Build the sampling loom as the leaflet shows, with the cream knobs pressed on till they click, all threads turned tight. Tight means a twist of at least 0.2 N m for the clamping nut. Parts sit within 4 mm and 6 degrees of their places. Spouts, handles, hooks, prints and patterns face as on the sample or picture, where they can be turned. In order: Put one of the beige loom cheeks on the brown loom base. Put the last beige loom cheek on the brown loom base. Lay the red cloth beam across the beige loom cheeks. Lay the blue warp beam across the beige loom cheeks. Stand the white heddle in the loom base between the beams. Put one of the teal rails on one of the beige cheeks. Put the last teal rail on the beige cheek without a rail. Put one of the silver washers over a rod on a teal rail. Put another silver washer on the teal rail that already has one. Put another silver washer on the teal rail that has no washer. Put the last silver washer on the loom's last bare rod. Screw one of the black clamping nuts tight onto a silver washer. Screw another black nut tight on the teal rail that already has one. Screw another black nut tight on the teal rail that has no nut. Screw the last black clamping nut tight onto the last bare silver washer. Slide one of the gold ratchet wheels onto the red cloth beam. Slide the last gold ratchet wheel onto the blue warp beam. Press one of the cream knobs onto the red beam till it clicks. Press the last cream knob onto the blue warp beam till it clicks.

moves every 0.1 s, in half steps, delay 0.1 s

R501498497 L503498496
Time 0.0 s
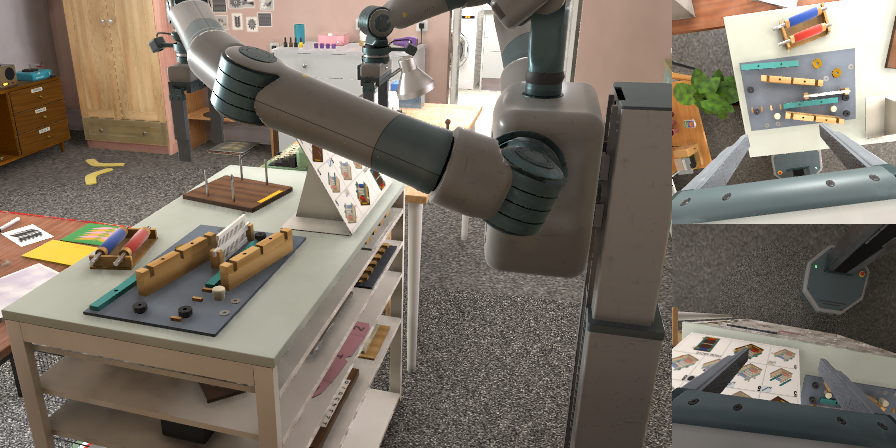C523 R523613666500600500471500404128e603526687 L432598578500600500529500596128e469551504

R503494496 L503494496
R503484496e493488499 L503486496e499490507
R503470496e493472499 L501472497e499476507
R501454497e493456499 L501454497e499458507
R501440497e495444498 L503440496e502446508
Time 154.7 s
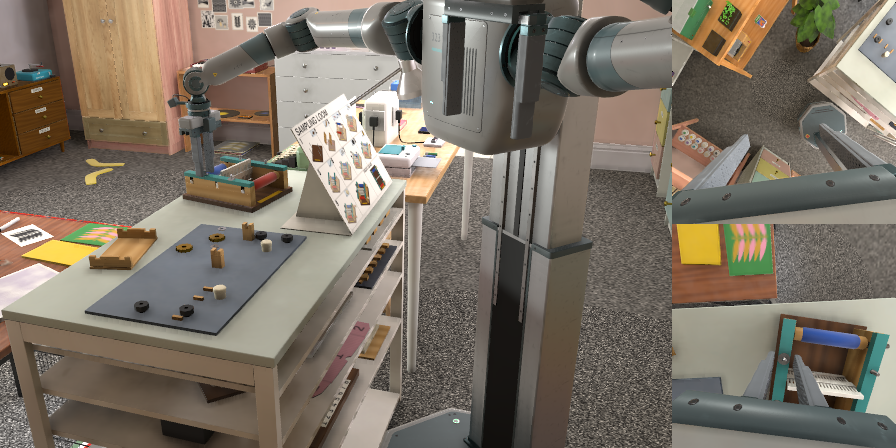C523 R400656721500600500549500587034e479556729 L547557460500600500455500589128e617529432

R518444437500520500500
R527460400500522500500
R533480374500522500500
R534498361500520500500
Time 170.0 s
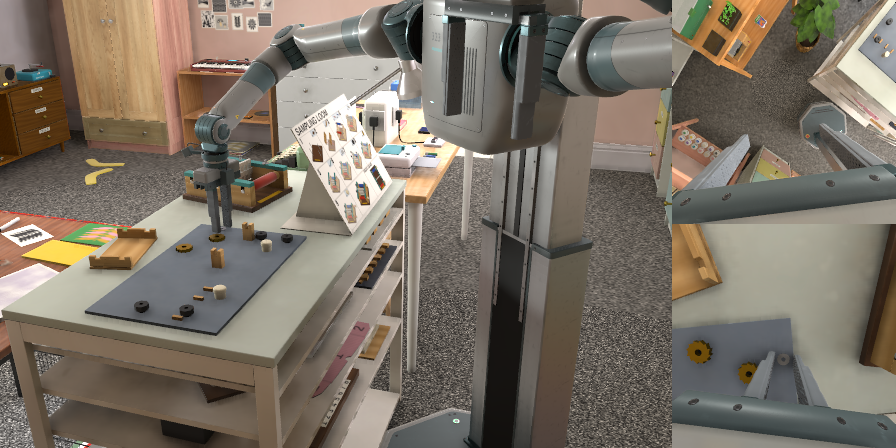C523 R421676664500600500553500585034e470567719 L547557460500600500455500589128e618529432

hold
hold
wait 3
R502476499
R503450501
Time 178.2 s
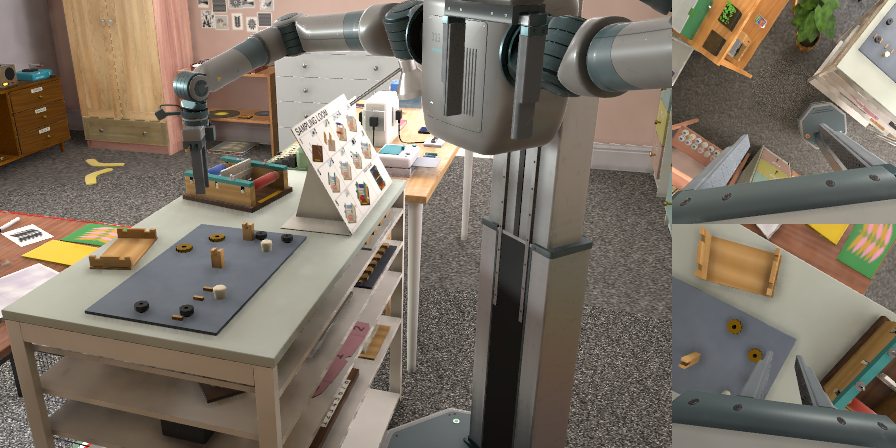C523 R409649663500600500498500600040e469559720 L547557460500600500455500589128e617529432

R484504345498476501500
R484504345498478501500
R484504345498478501500
R484504345500476500500e432524382
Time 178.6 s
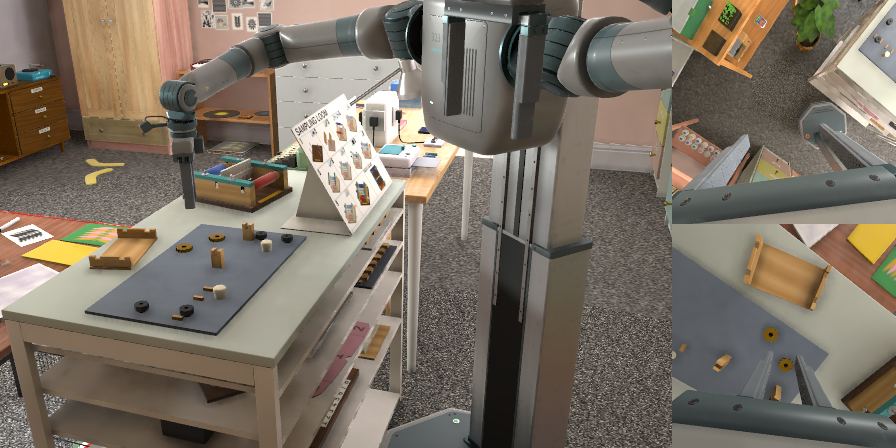C523 R407650639500600500485500599040e457565706 L547557460500600500455500589128e617529432

R484504345500476500500
R484504345500476500500
R484504345500476500500
R483502347498476501500
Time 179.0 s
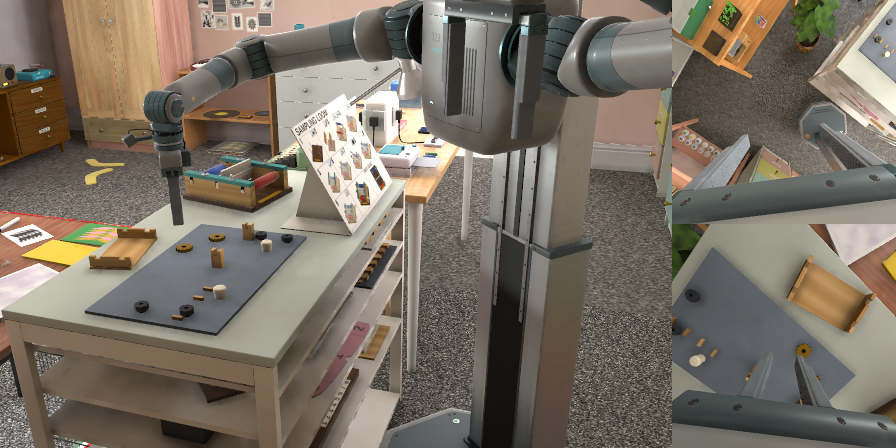C523 R404651615500600500473500596040e447569687 L547557460500600500455500589128e618529432

R485504346499476503500
R483504347499478503500
R484504345501478502500
R482506345501478502500
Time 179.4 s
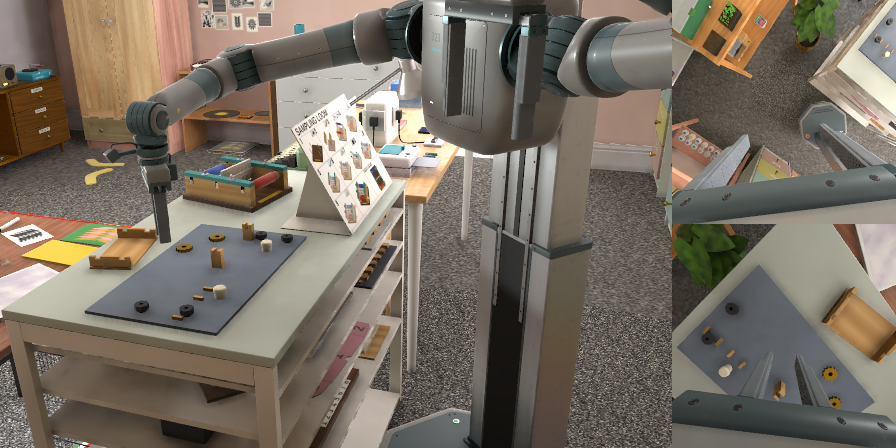C523 R401652592500600500461500592040e440572667 L547557460500600500455500589128e618529432

R483514347500476500500
R486526355498476501500
R488544379498476501500
R491560408499476503500
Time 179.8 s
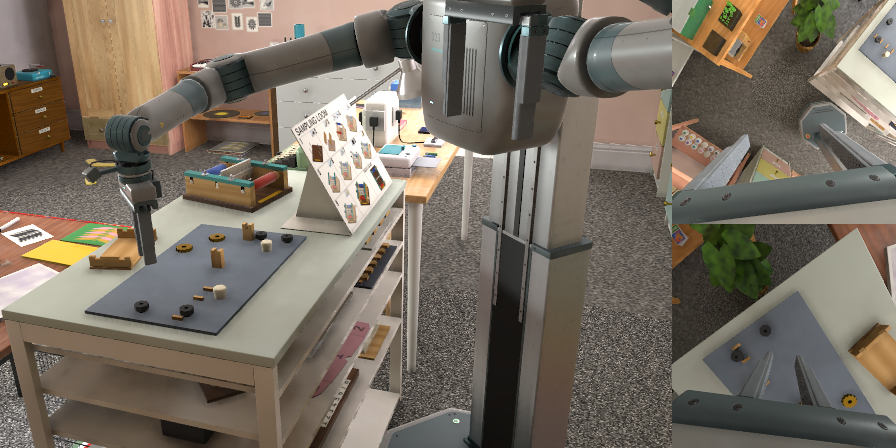C523 R398654568501600501450500587040e438574642 L547558460500600500455500589128e618529432

R494562445499480503500
R497554473499486503500
R499538492
R502524499
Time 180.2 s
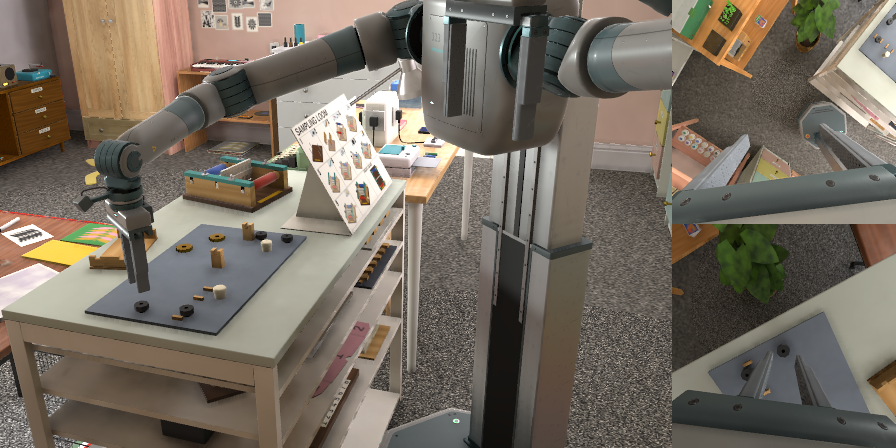C523 R397663556501600501441500581040e440578628 L547558459500600500455500589128e618529432

R501514504
hold
hold
hold
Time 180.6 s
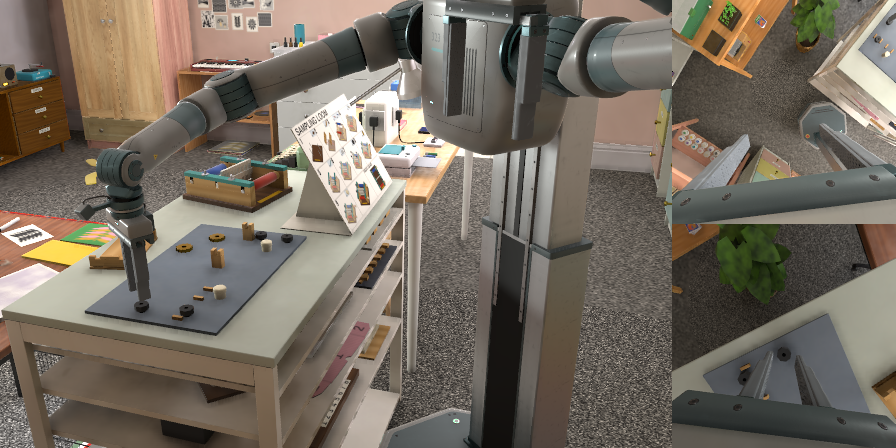C523 R397666556500600500440500580040e441580627 L547557460500600500455500589128e618529432

R501498502
hold
R501500502
R501514504
R503528503
R503538503
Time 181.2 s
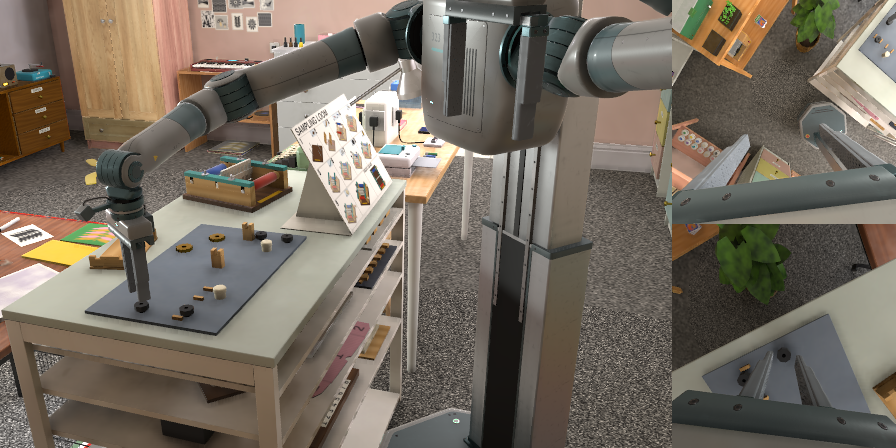C523 R397667556500600500440500580040e441580627 L547558460500600500455500589128e618529432

R503540503
R501532504
R501524504
hold
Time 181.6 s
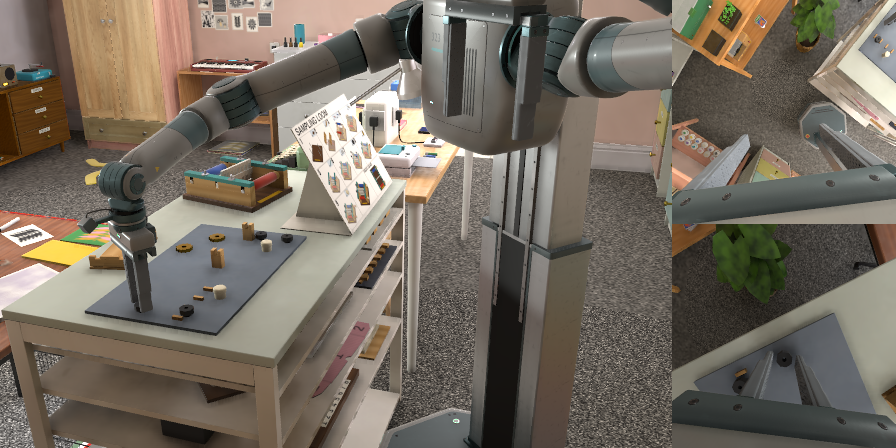C523 R397673556500600500440500580040e442583625 L547558460500600500455500589128e618529432

hold
hold
R501500502500498500460
hold
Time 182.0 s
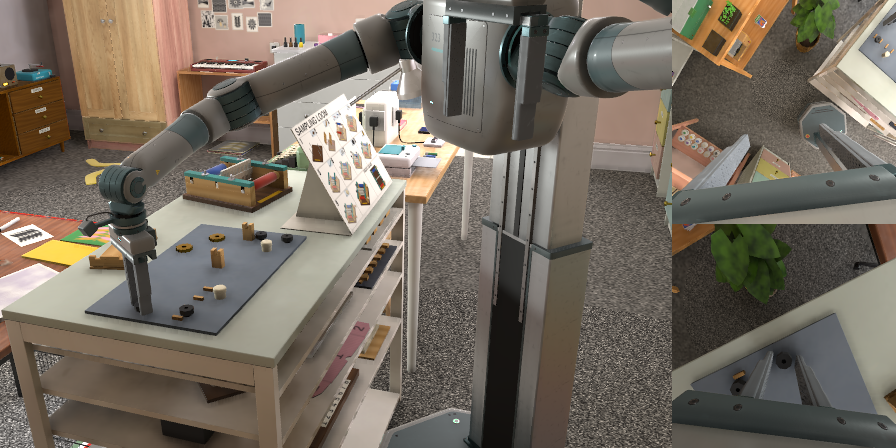C523 R397675556500600500440500580040e443584625 L547558460500600500455500589128e618529432

hold
hold
R503498503
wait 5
R501498504
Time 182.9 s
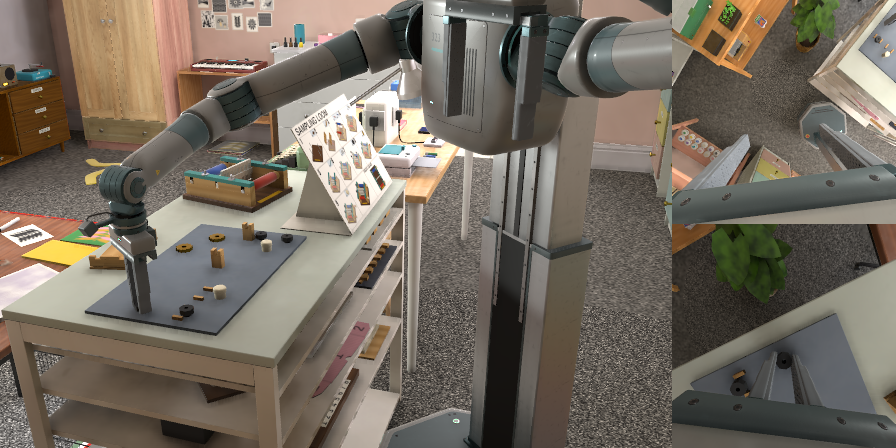C523 R397675556500600500439500580026e443584625 L547558460500600500455500589128e618529432

R500500506
hold
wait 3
R501478504500498500500
R502456506500492500500
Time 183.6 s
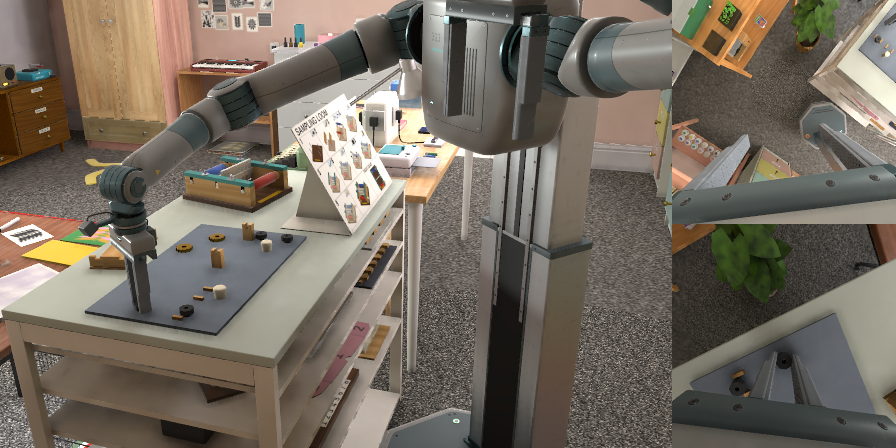C523 R397675556500600500439500580026e442584625 L547558460500600500455500589128e618529432

R503430516498480501500
R507414532498466501500
R512416559500456500500
R516424588499452498500
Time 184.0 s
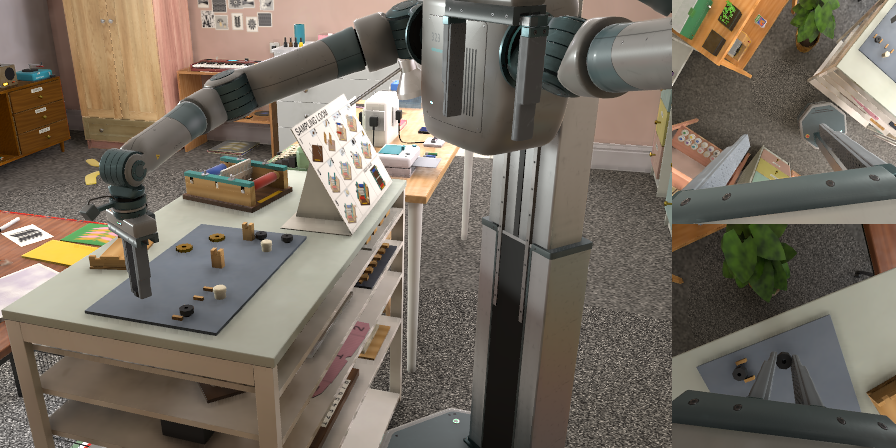C523 R397665558499600500431500573026e440580630 L547558459500600500455499589128e618529432

R520442618499452498500
R524458636499454498500
R526468648499454498500
R527476651501452497500
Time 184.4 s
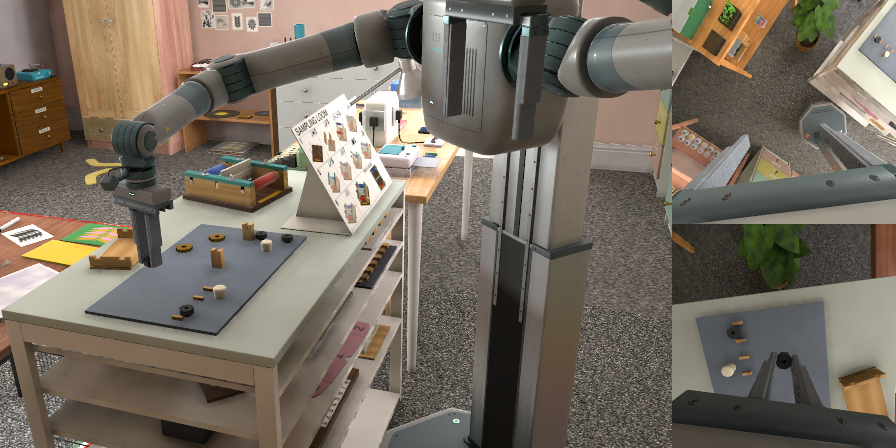C523 R400656575499600499415500553026e438574648 L547558460500600500455499589128e618529432

R528478653501450497500e521470641
R528480653501450497500
R526480654500450500500
R528482653499452498500
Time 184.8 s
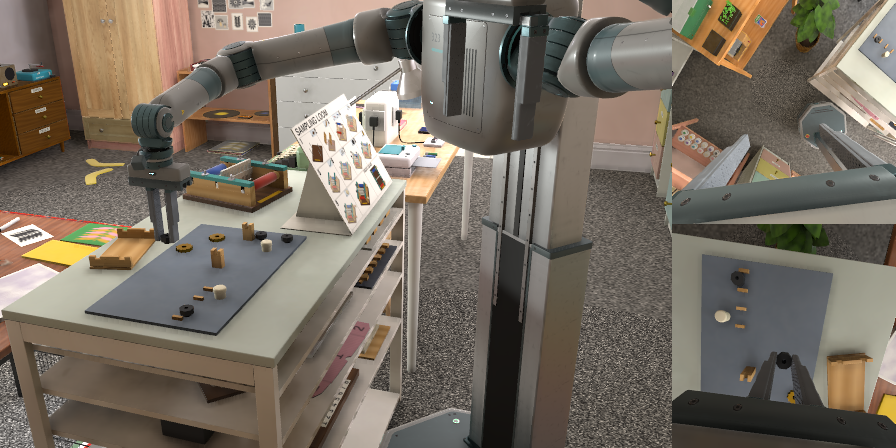C523 R403653598500600500404500529026e441570671 L547558460500600500455499589128e618529432

R527482656499452498500
R528482655499452498500
R526480654500450500500
R528480653500450500500
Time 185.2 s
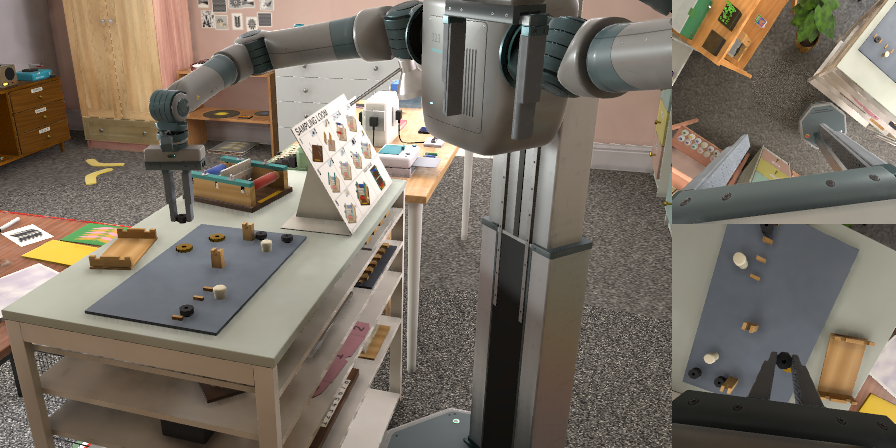C523 R407651621500600499400500504026e448566692 L547557460500600500455500589128e618529432

R527480651500450500500
R527480651500452500500
R527480651500452500500
R528480653500452500500
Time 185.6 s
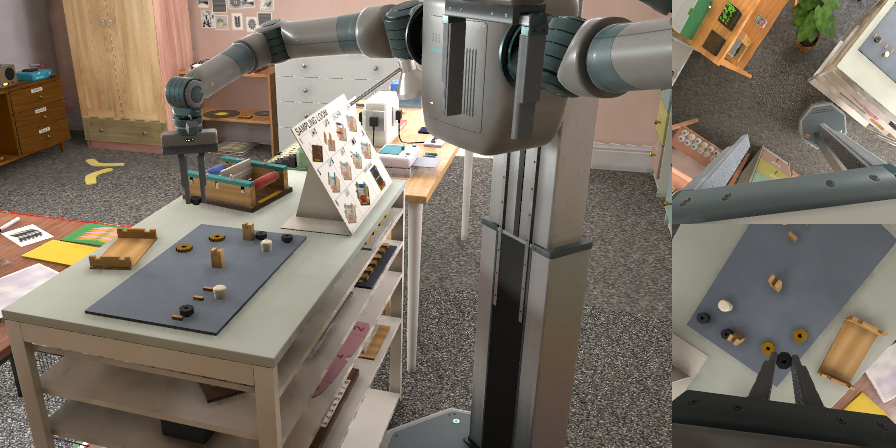C523 R411648644500600499402500478026e460561710 L547557460500600500455500589128e618529432

R526480654502450499500
R528480653502450499500
R527480651502450499500
R525480652500450500500
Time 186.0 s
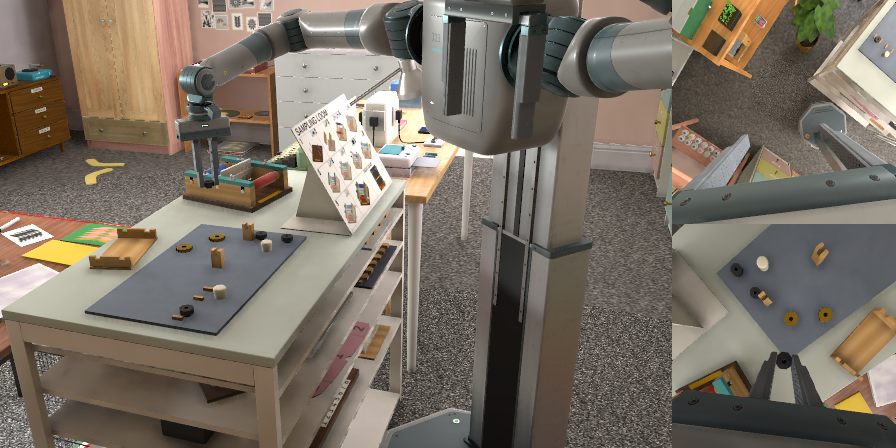C523 R415645667500600499411500454026e473556724 L547557460500600500455500589128e617529432

R525480652500452500500
R527482651500454500500
R526490648500456500500
R524500638500456500500
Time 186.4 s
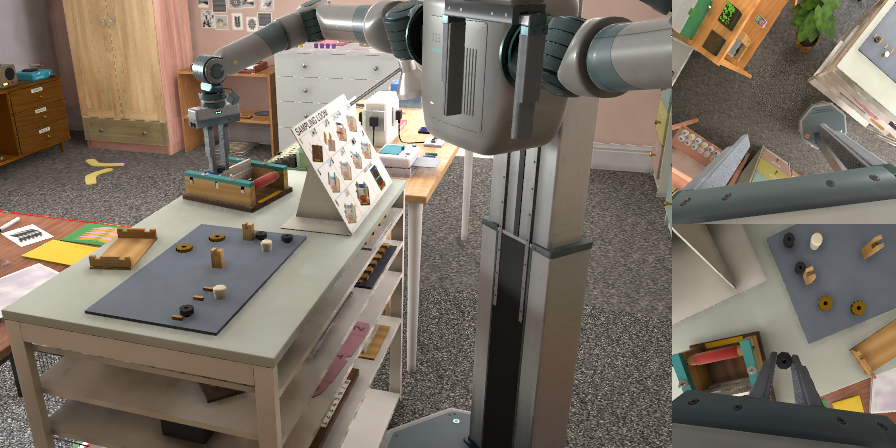C523 R418643690501600499426500433026e486551734 L547557460500600500455500589128e617529432

R521516615500454500500
R517532587502454499500
R512538553503462501500
R505538528503474501500
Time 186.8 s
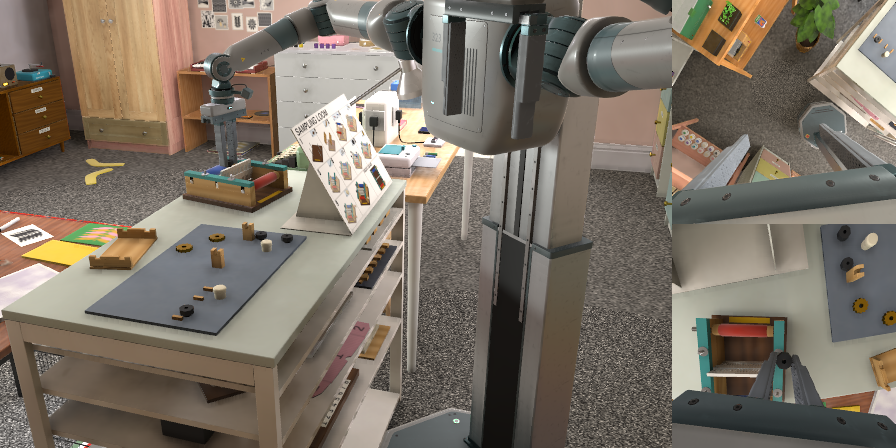C523 R421646708501600499443500418026e494548738 L547557460500600500455500589128e617529432

R504528511
R503520503
hold
hold
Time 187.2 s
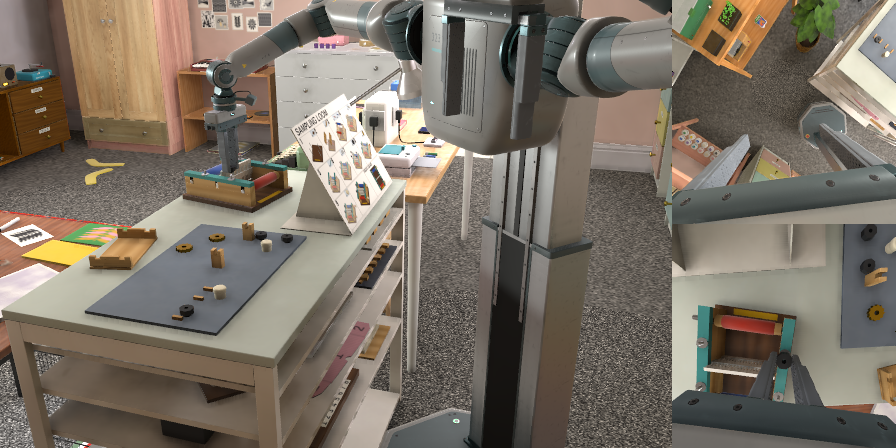C523 R421650710501600500450500413026e494548738 L547557460500600500455500589128e617529432

R502500499
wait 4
R501496497
hold
hold
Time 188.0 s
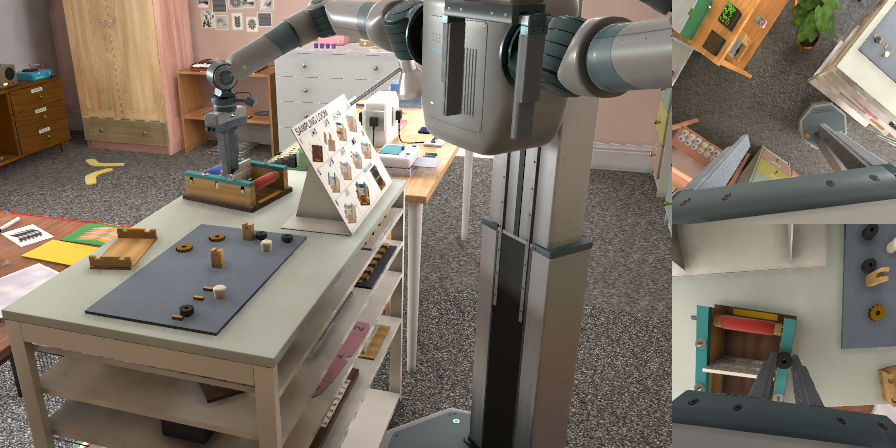C523 R421651710501600500451500413026e494548738 L547557460500600500455500589128e617529432

hold
R504498499
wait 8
R503500501
R503504501
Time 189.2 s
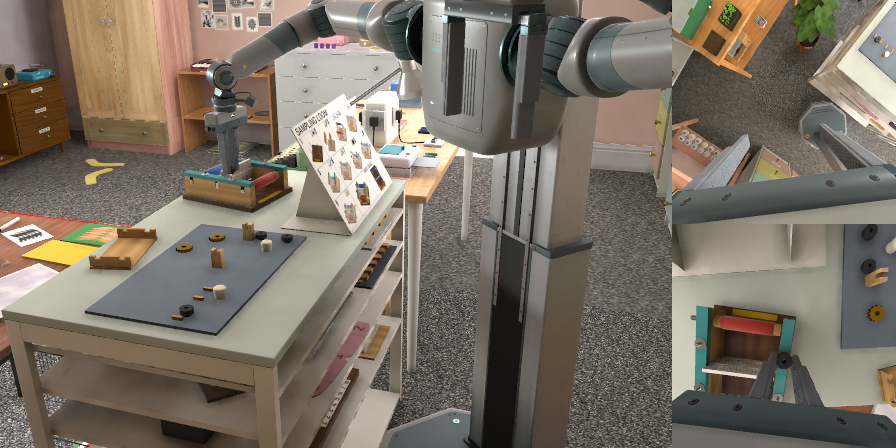C523 R421651710501600500451500413026e494548738 L547557460500600500455500589128e617529432

R503508501
R503510501
R503512501
R502512499
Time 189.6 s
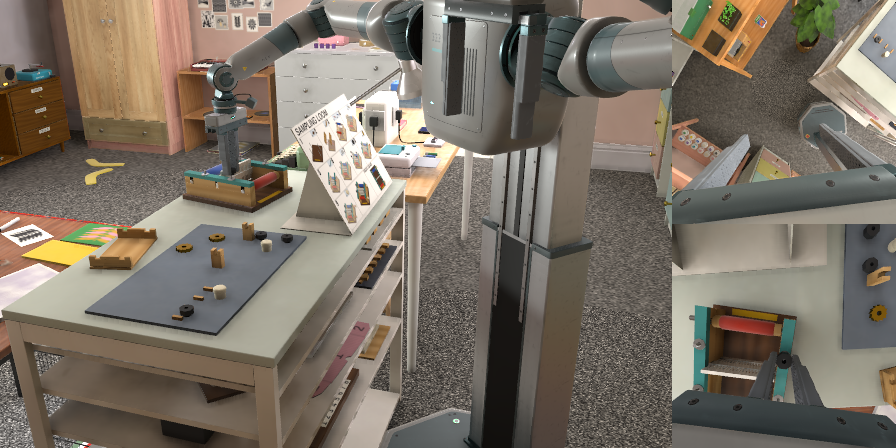C523 R421652710501600500450500413026e493548738 L547557460500600500455500589128e617529432

R504512501
R503512501
hold
hold
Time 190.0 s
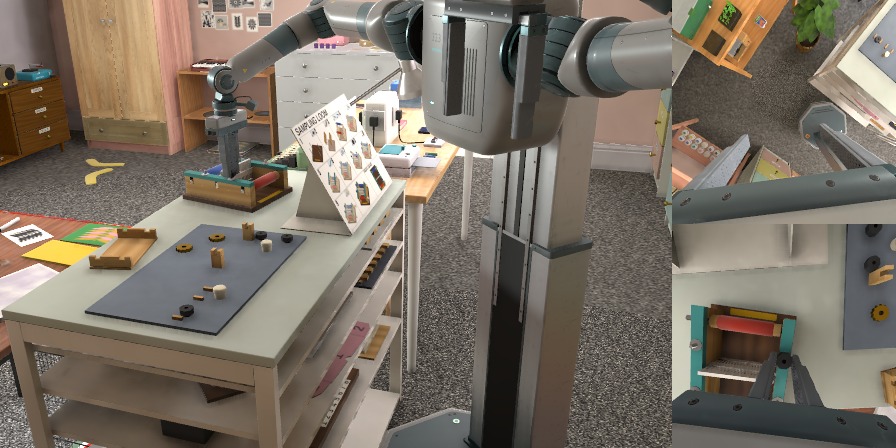C523 R421654710500600500450500413026e493549738 L547557460500600500455500589128e617529432

hold
hold
R503506501499544498500
R503504501499590498500
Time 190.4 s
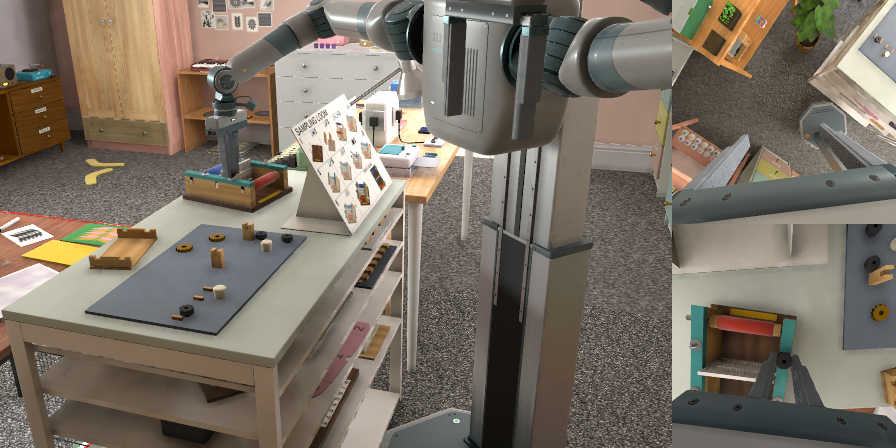C523 R421654710500600500450500413026e493549737 L547557460500600500455500589128e617529432

R503504501499628498500
R503502501499646498500
R503500501501652497500
R503500501501656497500
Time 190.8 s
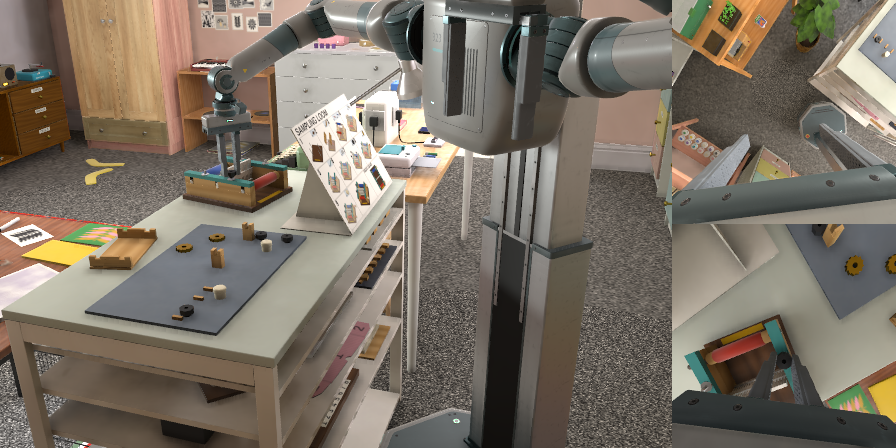C523 R421654710500600499409500458026e493549738 L547557460500600500455500589128e617529432

R503500501501656497500
R503498501501656497500
R503498501501656497500
R503498501501656497500e499508498 Le497500499
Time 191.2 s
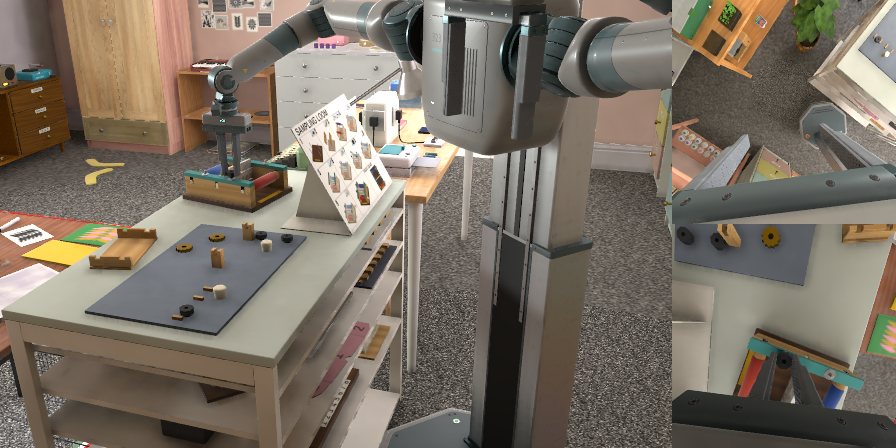C523 R421654710500600499407500538026e493548738 L547557460500600500455500589128e617529432

R504498501501654497500
R504498501499656496500
R503498501499658496500
R503498501499656496500
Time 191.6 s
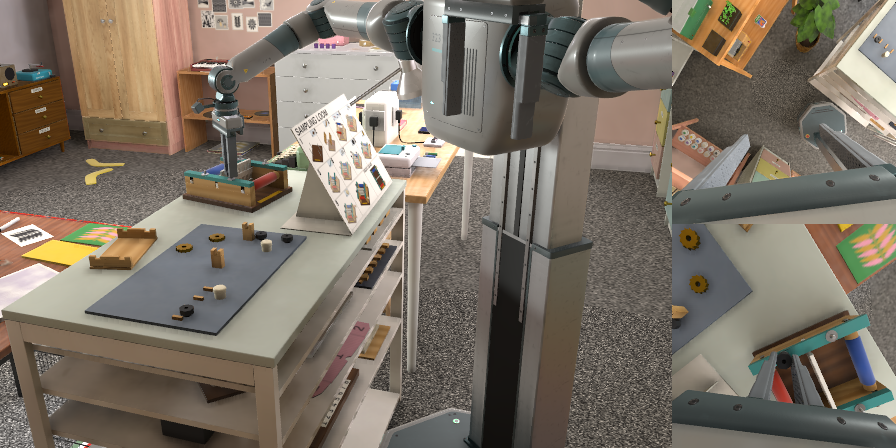C523 R421654710500600500463500593026e493549738 L547557460500600500455500589128e617529432

R503498501499656496500
R503498501499654496500
R503498501499654496500
R503498501499654496500
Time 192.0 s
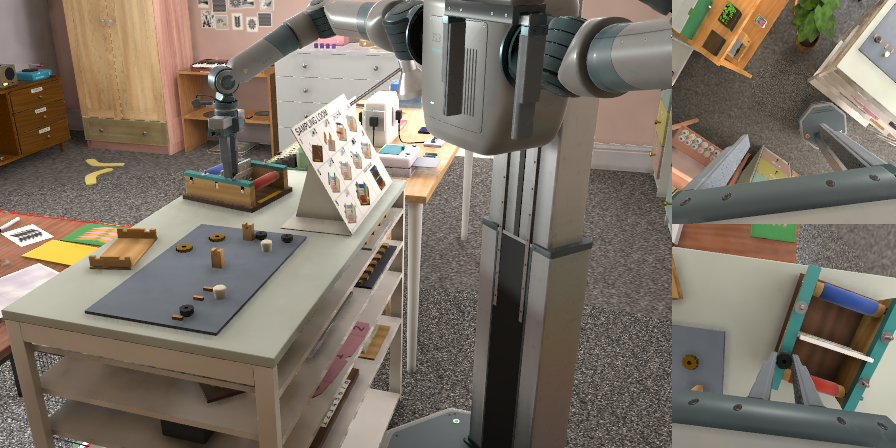C523 R421654710500600500542500591026e493549738 L547557460500600500455500589128e617529432

R504498501499656496500
R504498501499656496500
R504498501499656496500
R504498501499654498500
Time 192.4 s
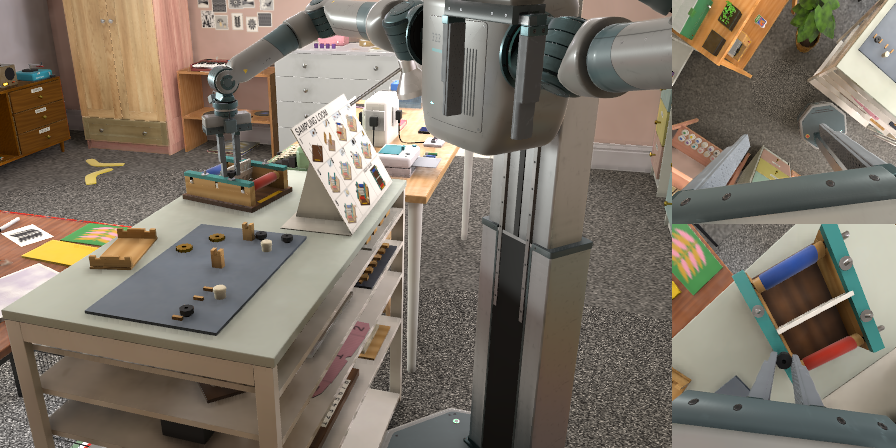C523 R421654710500600500595500532026e493548738 L547557460500600500455500589128e617529432

R504498501499654498500
R504498501499648498500
R504498501499616498500
R504498501499578498500
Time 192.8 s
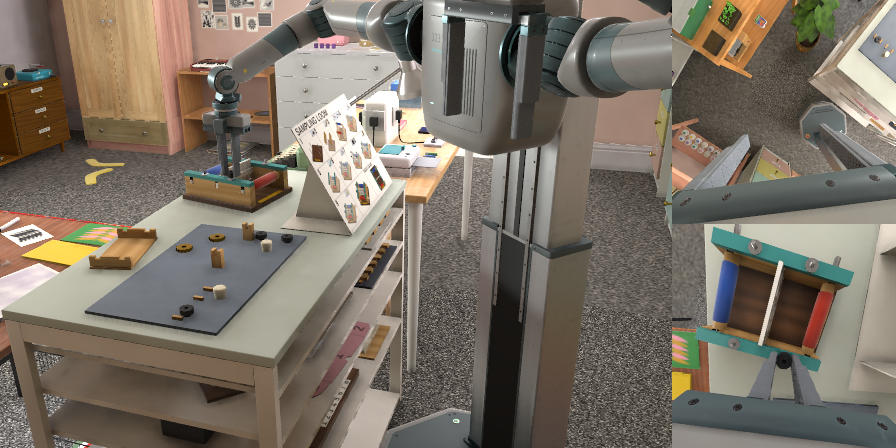C523 R421654710500600500589500454026e493548738 L547557460500600500455500589128e617529432

hold
hold
hold
hold
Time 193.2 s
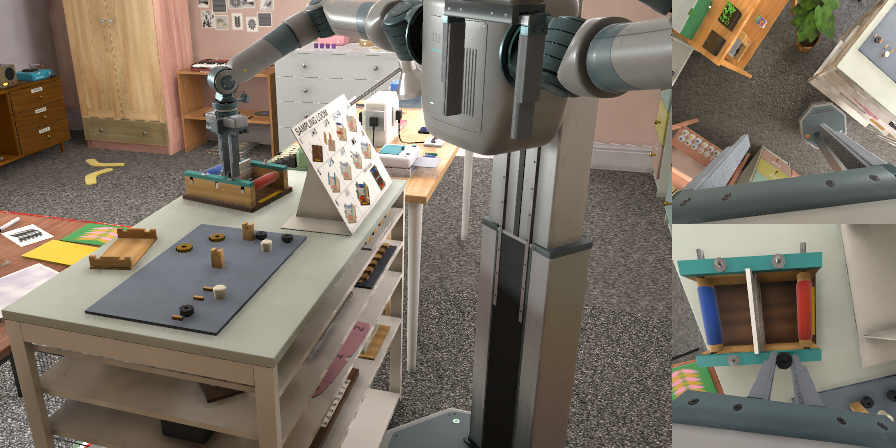C523 R421654710500600500575500434026e493548738 L547557460500600500455500589128e617529432

hold
R503498501497454499512
R503498501497406499500
R502498499497366499500
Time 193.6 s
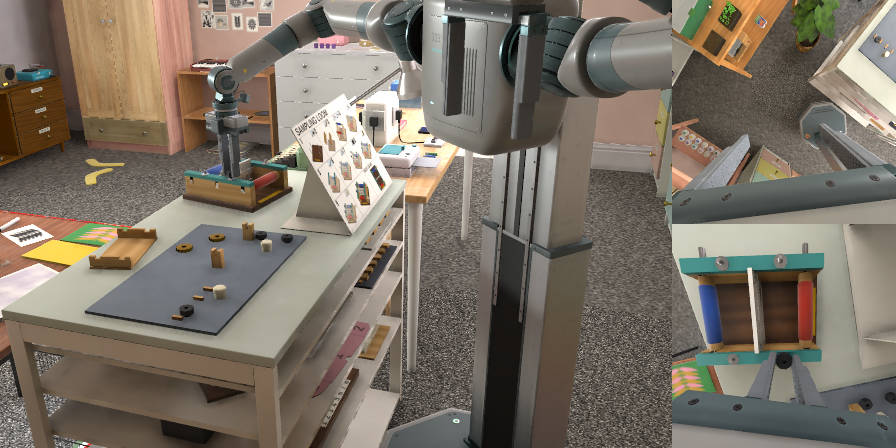C523 R422654710500600500580500440038e493548738 L547557460500600500455500589128e617529432

R501498497498348501500
R501500497498342501500
R502498499498340501500
R502498499498340501500
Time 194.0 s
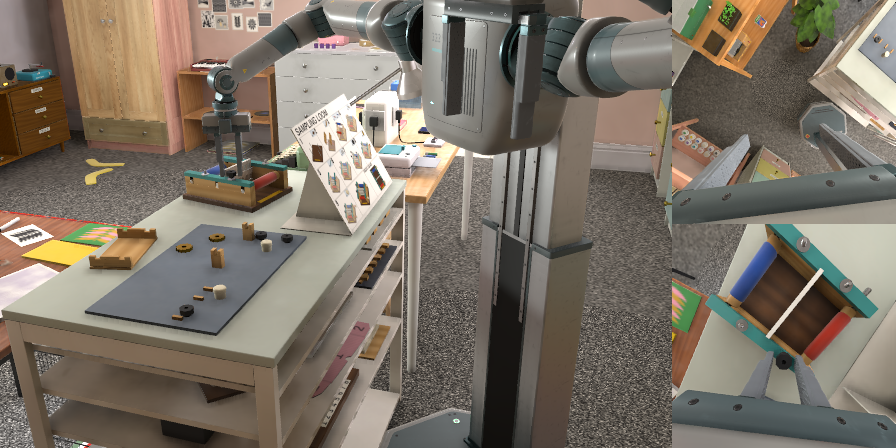C523 R422654710501600499599499513038e492548737 L547557460500600500455500589128e617529432

R502498499499340503500
R503498501499340503500
R502498499499340503500
R502496499499340503500
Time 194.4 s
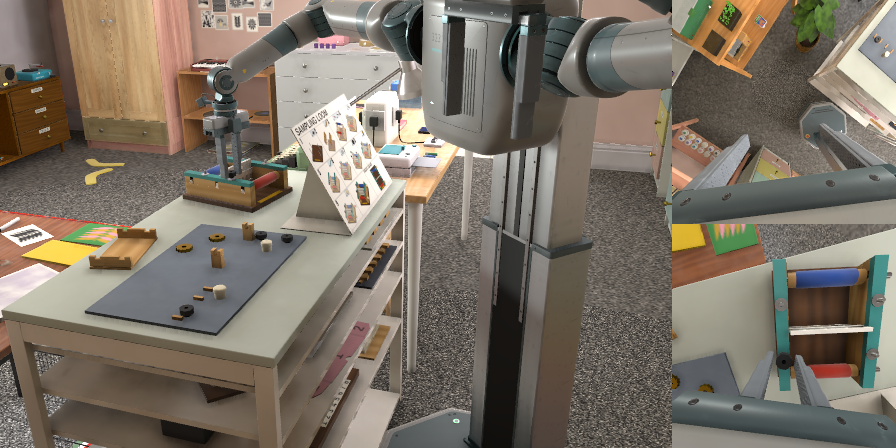C523 R421654710501600499556500583038e492548737 L547557460500600500455500589128e617529432

R502498499498340501500
R503498501498340501500
R503498501498340501500
R502498499499340503500
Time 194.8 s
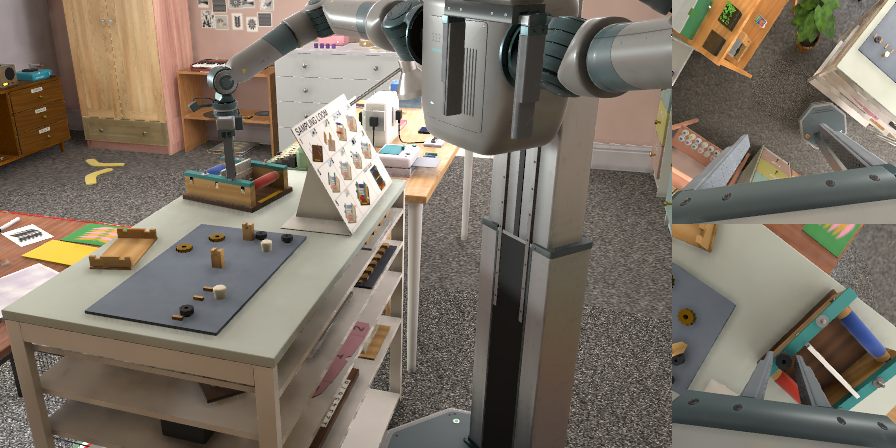C523 R421654710501600499476501597038e492548737 L547557460500600500455500589128e617529432

R502498499499340503500
R504498499499340503500
R502498499498340501500
R502496499498340501500e500508500 Le497500499
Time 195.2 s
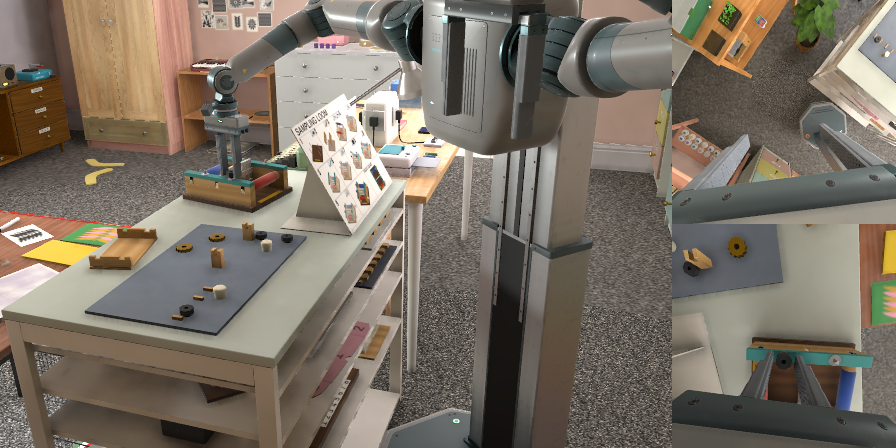C523 R421654710501600499412501547038e492547737 L547557460500600500455500589128e617529432

R502498499498340501500
R502498499499340503500
R503498501499338503500
R503498501499340503500
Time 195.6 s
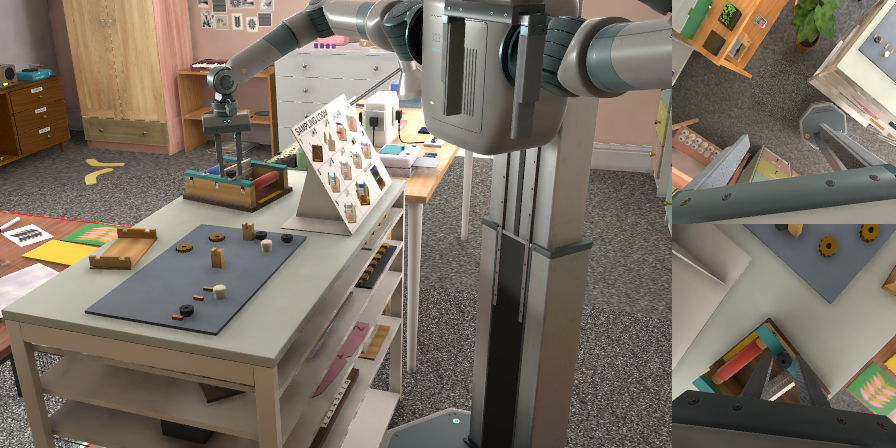C523 R421654710501600499406500467038e492548737 L547557460500600500455500589128e617529432

R503498501500340500500
R502498499500340500500
R502498499500346500500
R502498499498380501500
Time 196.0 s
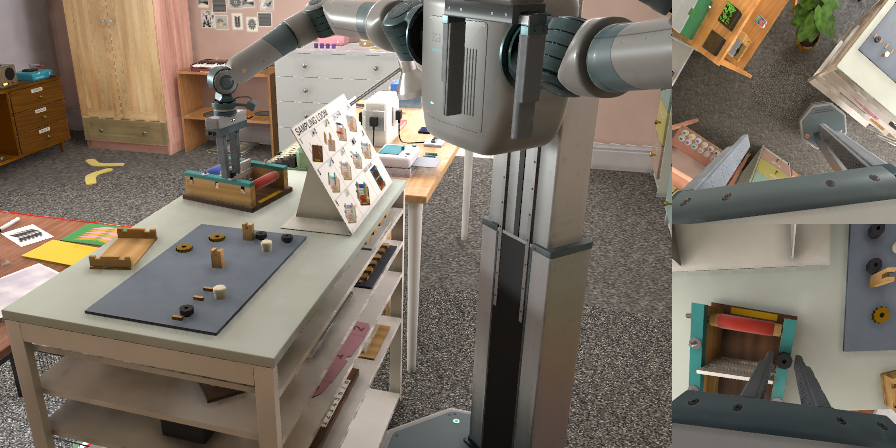C523 R421654710501600499462500408038e492548737 L547557460500600500455500589128e617529432

R502498499498428501462
R502496499500506500500
R502496499500574500500
R502496499502624499500
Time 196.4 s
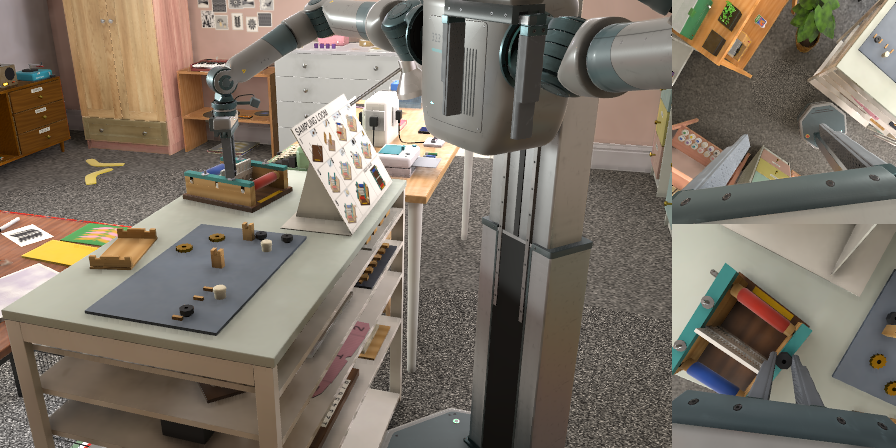C523 R421654710501600499494499400027e492548737 L547557460500600500455500589128e617529432

R502496499502648499500
R502496499502656499500
R502496499502658499500
R502496499502660499500
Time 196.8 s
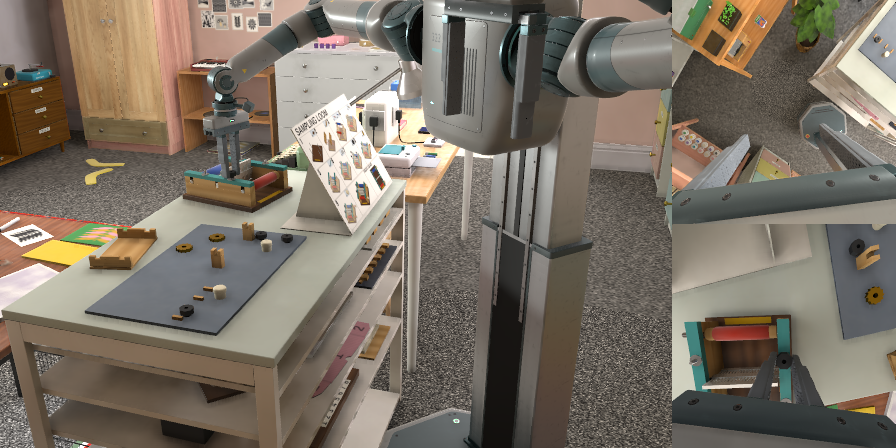C523 R421654710501600499428499430027e492548737 L547557460500600500455500589128e617529432

R503496501503660497500
R504496501503660497500
R504496501503660497500
R504496501501660496500e497510499 Le497500499
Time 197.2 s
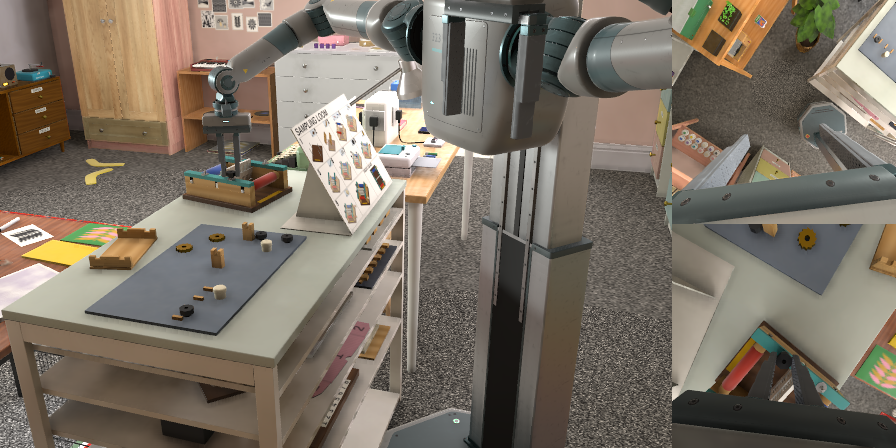C523 R421654710499600499400500506027e492547737 L547557460500600500455500589128e617529432

R504496501501660496500
R502496499501662496500
R502496499501664496500
R502496499499662496500
